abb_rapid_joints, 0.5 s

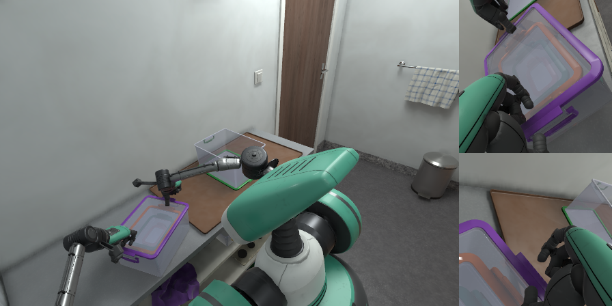R joints 115 6 -106 65 69 -87 104, 658 -20 135, 8 4 -100, 74 -67 4, 21, tips 17 21 107, 17 72 107, 7 44 74, -10 41 64, -22 40 58. L joints 104 66 -87 97 111 -62 -40, 550 233 135, 9 3 -100, -40 92 -1, 22, tips 16 -21 106, 17 -72 108, 6 -43 73, -10 -41 64, -22 -40 58. Torso joints 195. Base. Camera -121 344 866, 61 -58 -54, -71 -70 -6
T_ROB_R: MoveAbsJ [114.8,6.1,-105.7,65.4,69.4,-86.7,103.7], vmax, fine, tool0;
T_ROB_R: g_MoveTo 21.5;
T_ROB_R: Set_thumb [16.8,21.4,106.6];
T_ROB_R: Set_index [16.8,72.0,107.4];
T_ROB_R: Set_middle [6.7,43.8,73.5];
T_ROB_R: Set_ring [-9.7,40.9,64.0];
T_ROB_R: Set_little [-21.6,39.8,57.6];
T_ROB_L: MoveAbsJ [103.7,65.6,-87.2,97.1,110.8,-62.2,-40.4], vmax, fine, tool0;
T_ROB_L: g_MoveTo 21.5;
T_ROB_L: Set_thumb [16.5,-21.3,106.3];
T_ROB_L: Set_index [16.8,-72.4,107.7];
T_ROB_L: Set_middle [6.4,-43.4,73.2];
T_ROB_L: Set_ring [-10.3,-41.2,64.1];
T_ROB_L: Set_little [-22.1,-40.0,57.5];
Set_torso [195.3];
Set_base [0.0,0.0,0.0];

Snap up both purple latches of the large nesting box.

T_ROB_R: MoveAbsJ [117.2,6.0,-103.5,64.1,70.6,-89.1,100.9], vmax, fine, tool0;
T_ROB_R: Set_thumb [16.6,20.8,106.3];
T_ROB_R: Set_index [16.7,72.6,107.2];
T_ROB_R: Set_middle [6.7,43.9,74.0];
T_ROB_R: Set_ring [-9.7,40.7,65.8];
T_ROB_R: Set_little [-21.5,38.6,59.6];
T_ROB_L: MoveAbsJ [108.7,64.9,-87.9,96.0,112.7,-65.6,-39.2], vmax, fine, tool0;
T_ROB_L: g_MoveTo 21.4;
T_ROB_L: Set_thumb [16.4,-21.4,106.2];
T_ROB_L: Set_index [16.5,-72.7,107.6];
T_ROB_L: Set_middle [6.4,-43.4,74.3];
T_ROB_L: Set_ring [-10.3,-40.5,65.8];
T_ROB_L: Set_little [-21.3,-39.3,59.1];
Set_torso [194.5];
Set_base [-0.1,0.1,0.0];
